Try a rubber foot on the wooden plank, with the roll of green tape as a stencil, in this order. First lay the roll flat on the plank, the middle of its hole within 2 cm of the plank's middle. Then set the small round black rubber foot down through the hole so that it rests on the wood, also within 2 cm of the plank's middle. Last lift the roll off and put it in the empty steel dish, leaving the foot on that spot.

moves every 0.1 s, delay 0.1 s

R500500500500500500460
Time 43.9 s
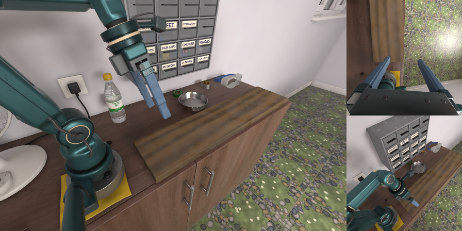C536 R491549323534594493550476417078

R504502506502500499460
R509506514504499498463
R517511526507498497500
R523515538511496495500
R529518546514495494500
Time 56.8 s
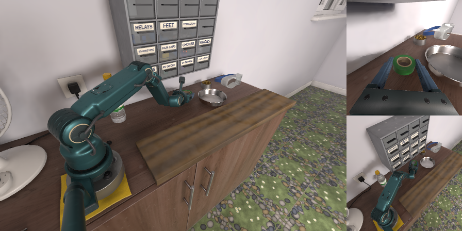C536 R518593429528537588592517463060

R508480470489510517500
R514482473488512514500
R520484474488514512500
R524486475488516510500
R527488475488517508500
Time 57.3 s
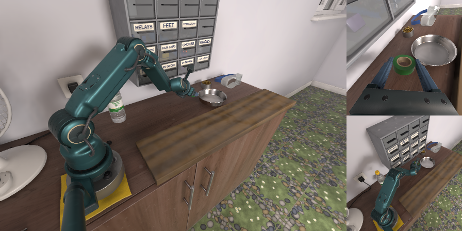C536 R524586418534556575580525445060

R529489476488518506500
R530491477489519503500
R530492478490520501500
R528494478491520499500
R527496478492521498500
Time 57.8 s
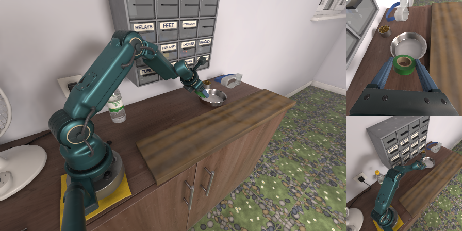C536 R537582408549569553559518421060

R527496478492521495500
R527497478493521493500
R526497479495521491500
R524499479496521491500
R522499479496520490500
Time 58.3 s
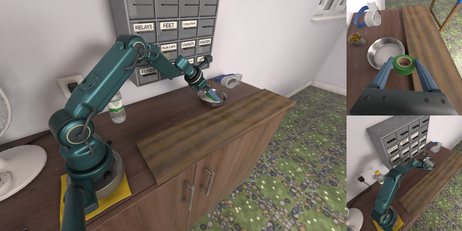C536 R548581398569568526532505405060

R521500479497519489500
R519501479497519488500
R518502479498519487500
R516503479498518486500
R514504479498517485500
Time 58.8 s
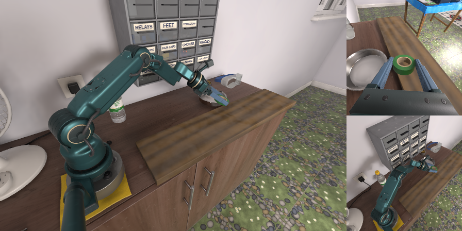C536 R558582388585552499500497400060

R512506479499516484500
R509508480499516484500
R507510482499515485500
R504513485499512487500
R502516488500509489500
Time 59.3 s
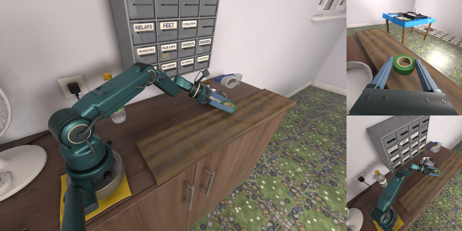C536 R561586381592533480479498402060

R501517492500505493500
R500516496
R500514499500501499500
R500511500
R500507500
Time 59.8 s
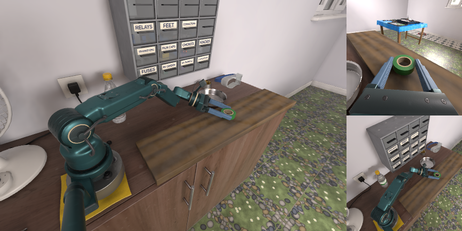C536 R561593379593527475474500403060

hold
hold
hold
R500500500500500500520
hold
hold
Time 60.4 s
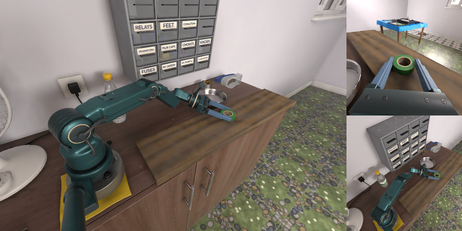C536 R561593379593527475474500403080

hold
R499497500
R495487501
R490479495502504500500
R484475477506513501500
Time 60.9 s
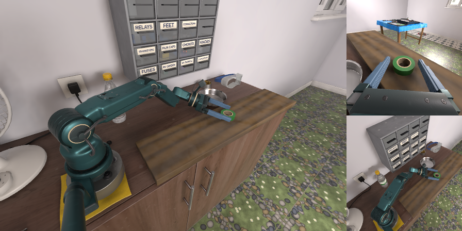C536 R559588378592528473472501404080

R477480458510523502460
R470489444513532502460
R462498438514539502460
R456504438515543502488
R450508442515545503500
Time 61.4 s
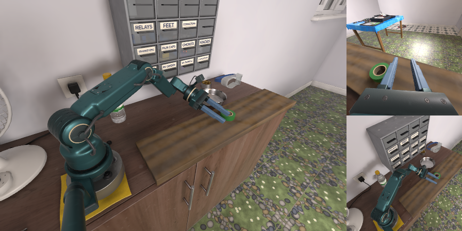C536 R547585356572538442433516427032

R444508448515546503500
R439508454514547503500
R434507463513547503500
R430506472512548504500
R427504482512548504500
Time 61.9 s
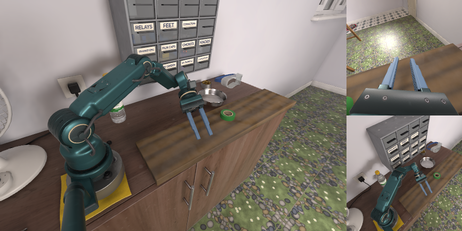C536 R517588336514557419402521499032

R425502490511548504500
R423501498509548505500
R422500504508548506500
R423499510507548507500
R424499515506548507500
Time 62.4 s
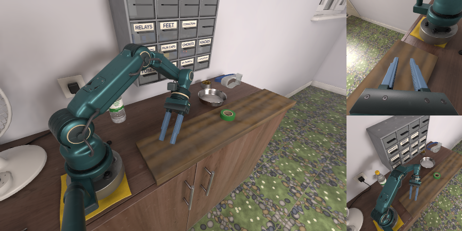C536 R487589335461566436421512560032

R426500519505548508500
R427502522504547508500
R429505524503546509500
R435509523502541508500
R445513518501532506500
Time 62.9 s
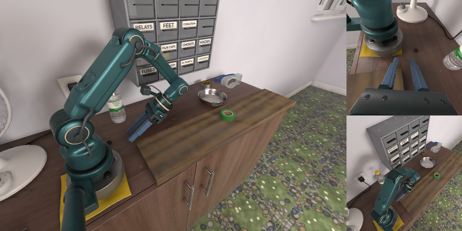C536 R453591345422561484481500598032

R458516512500522504500
R470517506
R481514502500505501500
R491509500
R497504500
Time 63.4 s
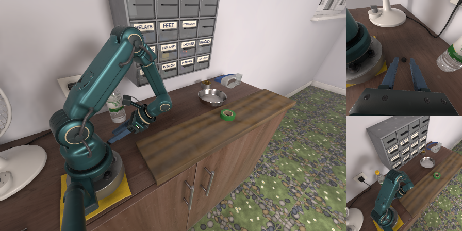C536 R442596346419559496495500600032

hold
hold
R495504500
R490509500
R487511499
R489509499
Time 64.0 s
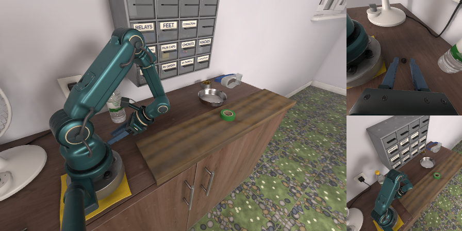C536 R440599346419559496495500600032

R492507500
R494505500
hold
R498501500
hold
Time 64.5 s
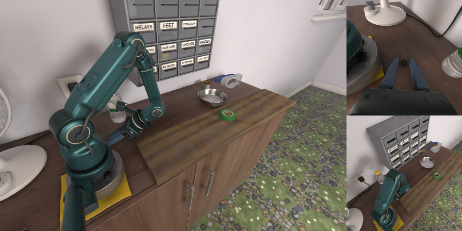C536 R437601346419559496495500600032

R500500500500500500468
hold
hold
hold
hold
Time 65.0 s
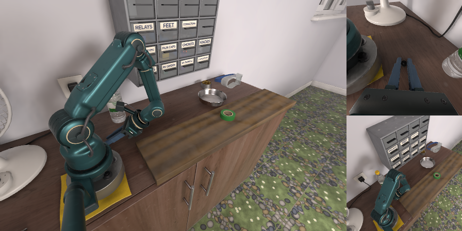C536 R437601346419559496495500600016

hold
R502492500
R505484500500501500500
R512474503500504500500
R520469507499508500500
R530470511499513499500
R537473514499518499500
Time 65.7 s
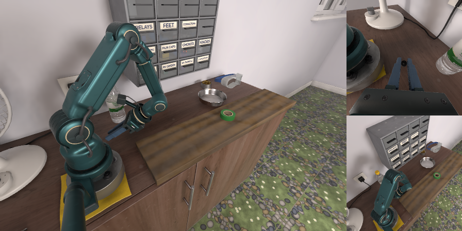C536 R443591348420560502503501600016

R542479515499521499500
R543483516499523499500
R543487516499523498500
R543489516499523498500
R544491516499523498500
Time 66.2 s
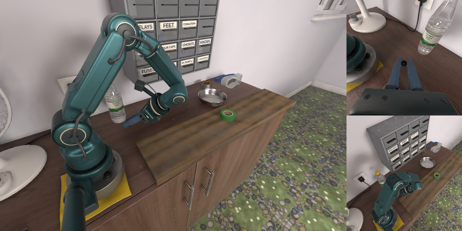C536 R460584355425561525533501594016

R545493516499523499500
R545494516499523499500
R545494515500523499500
R546494515500523498500
R547495514500523498500
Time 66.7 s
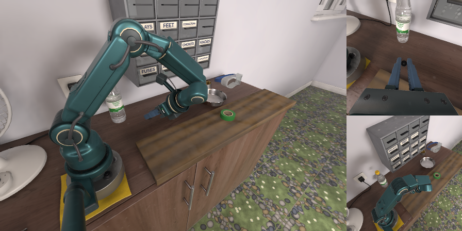C536 R482580362441563550566502575016

R548495514500523498500
R548495514500524499500
R548496514500524499500
R549496513500523499500
R549497513500523499500
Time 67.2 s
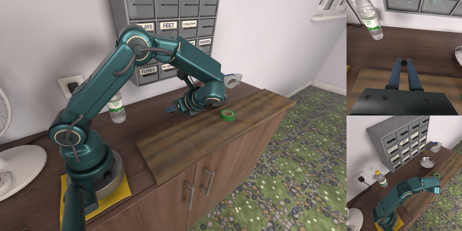C536 R503578369463564567588501548016

R550497512501523499500
R549497512501523499500
R550497512501523499500
R550498511501523500500
R550499510502524500500
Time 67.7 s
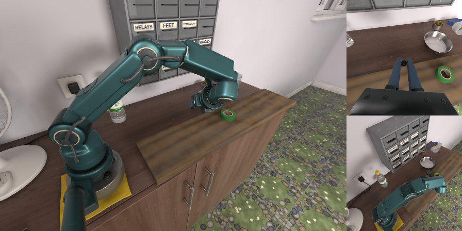C536 R523577374486564576598500518016

R549501510502524499500
R548502510502524499500
R548505509502523499500
R547507508502523499500
R544512508502521499500
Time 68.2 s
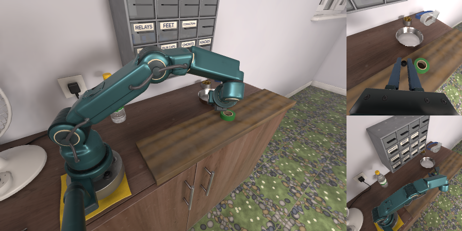C536 R546578378516561577598500480016

R539515507502520499500
R531519505502516499500
R521520503502511499500
R512519502501506499500
R506515501
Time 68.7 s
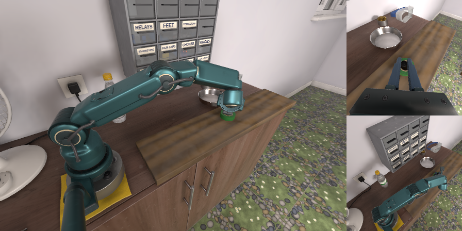C536 R559586380533559574591500459016

R502509500
R500504500
hold
hold
R500500500
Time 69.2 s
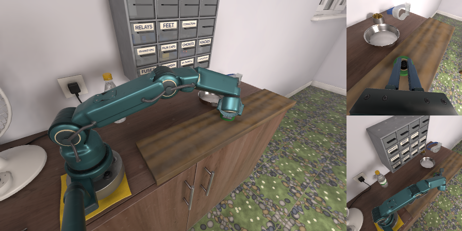C536 R560588381534559573591500458016

hold
R500502500
R500504500
R501505500
R501504500500500500540
R500502500500501500540
R500501500500501500540
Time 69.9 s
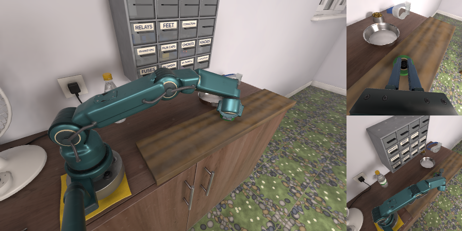C536 R560590381534559573591500458049

R500500500500500500531
hold
R500500500
hold
hold
R500504502
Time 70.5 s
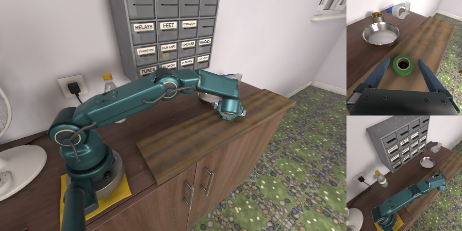C536 R560590381534559573591500458080

R500508503
R500510503
R500508503
R500505502
hold
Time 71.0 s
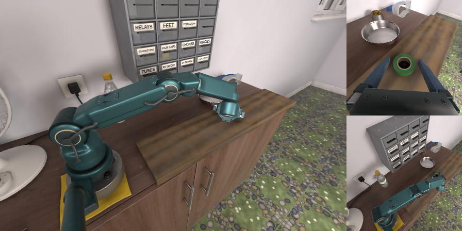C536 R560593382534559573591500458080

hold
R500500500500500500460
R500500500500500500460
R500500500500500500460
R500500500500500500490
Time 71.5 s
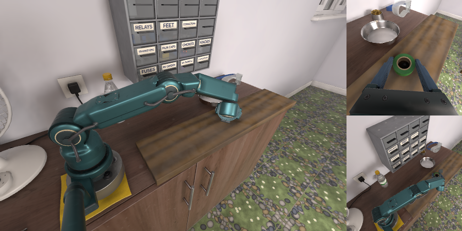C536 R560593382534559573591500458061

R500500500500500500490
R500500500500500500490
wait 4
R500494500
R500488500
R500481504
R498478512499501501500
R495481527498504501500
R492486543498506502500
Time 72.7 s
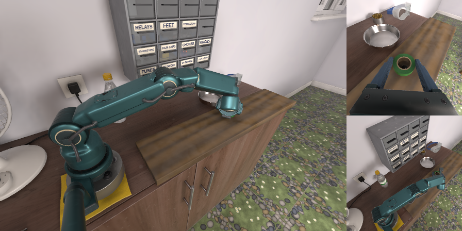C536 R559587384534560573590500457061

R489493554498508501500
R487497559499509500500
R485502559500509500500
R483506558501508499500
R484513553503507498500
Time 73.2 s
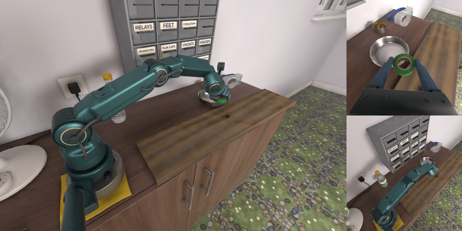C536 R554585408542562566585500447061

R485518545504506498500
R490522530
R495523516502502499500
R499520506
R500515502
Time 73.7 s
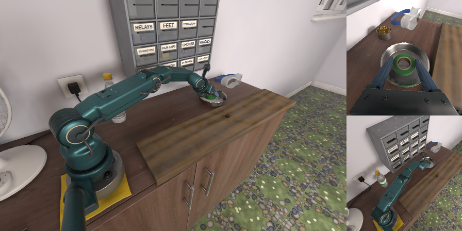C536 R549594423548559565581500441061

R500509501
hold
hold
hold
R495501497500498500500
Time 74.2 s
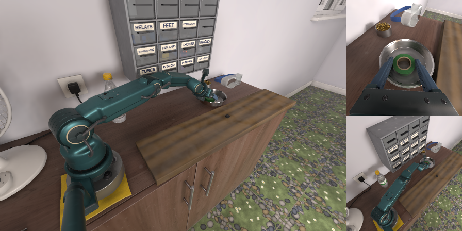C536 R549596423548559565581500441061

R489501494500497500500
R484500491500496500500
R482499489499496501500
R481500489499496501500
R480501489499496501500
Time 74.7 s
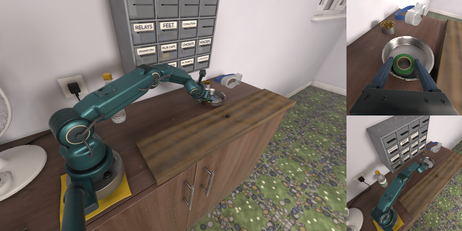C536 R542596419544559568584500446061

R480501490500497500500
R480501490500497500500
R481501490499497500500
R480501490499497500500
R480501490
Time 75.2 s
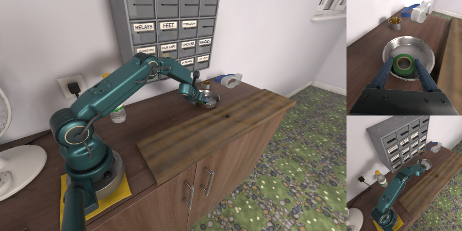C536 R533596415541559569586500449061

R480501489500498500500
R479500489500498500500
R479500489500498500500
R482500490
R486500492
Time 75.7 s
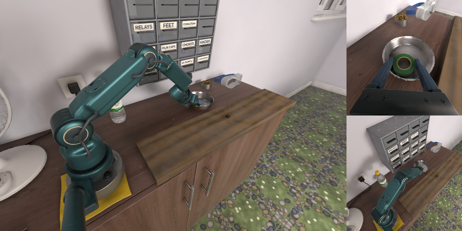C536 R525596411540559570587500451061

R494501496
R501501500
R506502504
R509502505
R510501506
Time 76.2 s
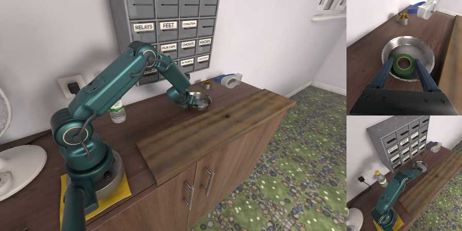C536 R526597411539559571587500451061

R509500504
hold
hold
hold
hold
R500500500500500499511
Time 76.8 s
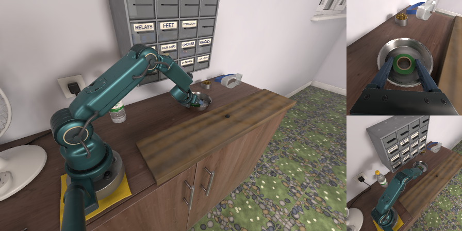C536 R528597412540559570587500451061

hold
hold
hold
R499496498
R497490495
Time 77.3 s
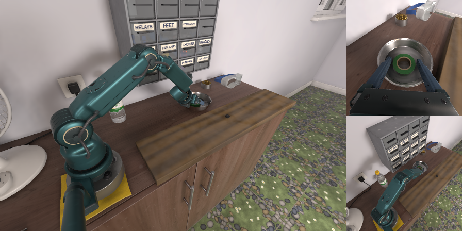C536 R528597412540559570587500451072

R495482490
R493476484
R490472479500500501508
R486472475
R484475475
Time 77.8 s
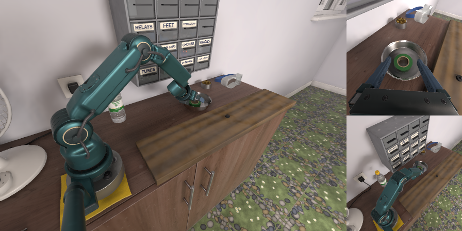C536 R525588406540559570587500451080

R485481478
R489487484
hold
hold
R499500499
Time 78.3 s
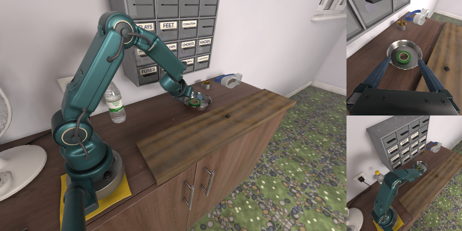C536 R520581398540559570587500451080

hold
hold
hold
hold
hold
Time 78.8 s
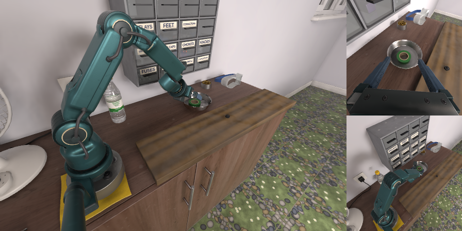C536 R520581398540559570587500451080

hold
hold
